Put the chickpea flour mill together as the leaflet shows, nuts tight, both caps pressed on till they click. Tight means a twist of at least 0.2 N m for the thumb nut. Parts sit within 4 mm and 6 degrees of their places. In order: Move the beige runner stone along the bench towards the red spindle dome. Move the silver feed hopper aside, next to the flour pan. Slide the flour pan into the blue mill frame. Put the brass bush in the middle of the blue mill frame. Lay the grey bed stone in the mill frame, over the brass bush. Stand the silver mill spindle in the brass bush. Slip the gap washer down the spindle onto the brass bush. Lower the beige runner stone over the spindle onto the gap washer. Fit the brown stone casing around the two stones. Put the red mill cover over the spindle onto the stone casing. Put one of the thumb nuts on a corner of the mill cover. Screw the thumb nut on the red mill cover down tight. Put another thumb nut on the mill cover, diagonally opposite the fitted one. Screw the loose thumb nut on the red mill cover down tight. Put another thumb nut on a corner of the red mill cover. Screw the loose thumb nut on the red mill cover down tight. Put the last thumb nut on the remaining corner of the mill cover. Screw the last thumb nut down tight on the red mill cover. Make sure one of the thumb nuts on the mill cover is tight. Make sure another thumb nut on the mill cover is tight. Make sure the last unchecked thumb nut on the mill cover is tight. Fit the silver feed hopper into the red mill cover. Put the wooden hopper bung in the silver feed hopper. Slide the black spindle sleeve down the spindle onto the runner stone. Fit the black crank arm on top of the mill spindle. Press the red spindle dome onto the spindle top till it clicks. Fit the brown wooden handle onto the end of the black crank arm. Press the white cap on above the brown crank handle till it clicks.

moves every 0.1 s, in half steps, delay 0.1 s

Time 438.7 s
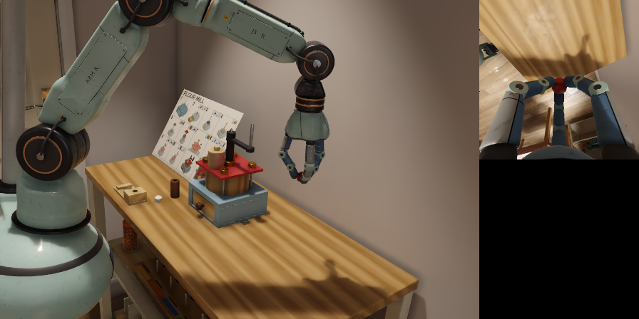C521 R538591471501600500590499456017t500484646i515508646m485509646e454508476

R462414579
R453442597
R446468610500498500500
R445486614
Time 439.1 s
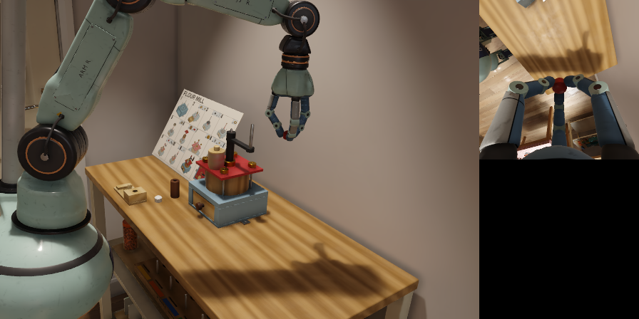C521 R529575489500600500590500457017t500484646i515508646m485509646e444502481

R442496617
R442500617
R442502617502498501500
R441502616
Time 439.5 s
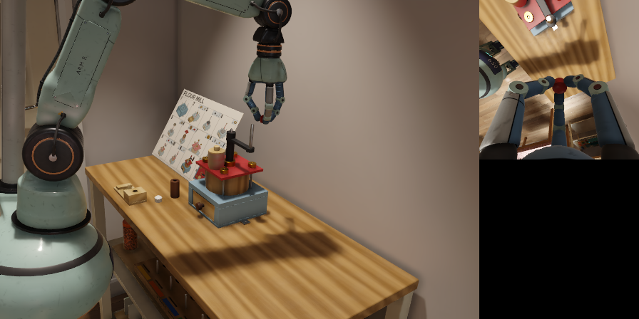C521 R517574515501600499591499458017t500484646i515508646m485509646e436499486

R442502614
R442502617502498501500
R444508616
R451532599
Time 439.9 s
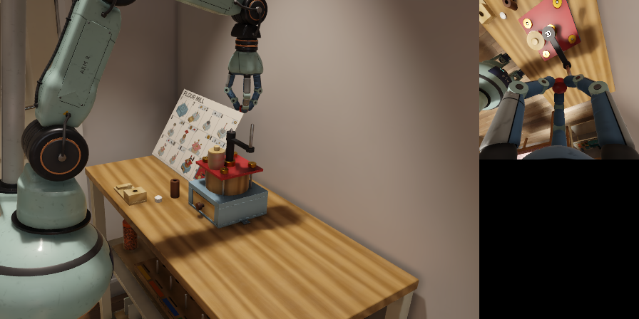C521 R506574537501600499591499459017t500484646i515508646m485509646e433499492

R461558576
R479560544
R493546515
R499524502
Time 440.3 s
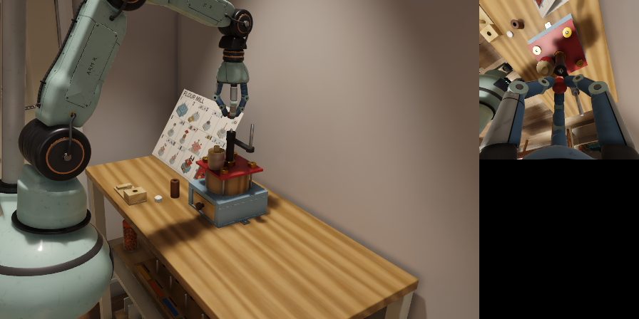C521 R498583553500600499591499459017t500484646i515508646m485509646e434501498

hold
R500502500
hold
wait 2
R503502500502500501500
